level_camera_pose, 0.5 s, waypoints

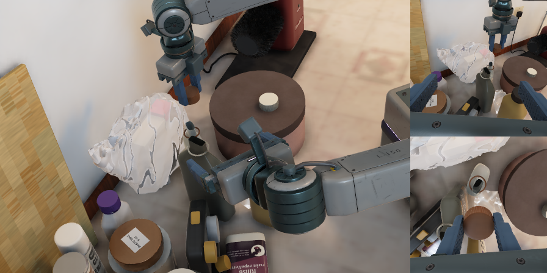R -156 810 915, 0 100 0, 60 0 80, 38. L -64 659 595, -44 40 80, 88 4 47, 110. Camera 1110, -11 72 69, 99 15 0
R461703479500600500560500580038 L484665399456540580588504547110

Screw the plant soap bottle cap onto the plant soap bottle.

R461719479500600500560500580028 L484681399
